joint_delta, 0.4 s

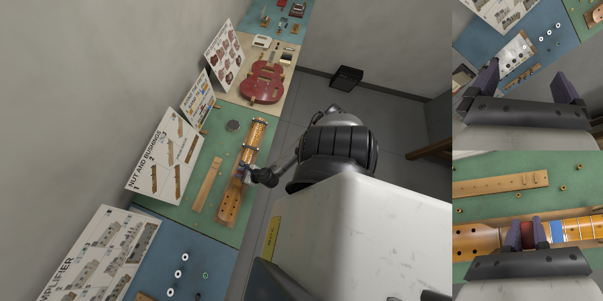R joints -29 53 -46 118 -46 -53 -91, 203 -298 93, 72 -6 -69, 1 -99 10, 21. L joints 38 113 -31 144 -74 63 -9, 293 376 534, 25 -16 -95, -74 -67 -8, 94. Torso joints 693. Base. Head -69 66. Camera 182 -56 889, 15 -39 -91, -93 -36 0

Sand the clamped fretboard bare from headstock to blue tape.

R476555531479484582609479 L501501500499501501499500 B500500500 E500500
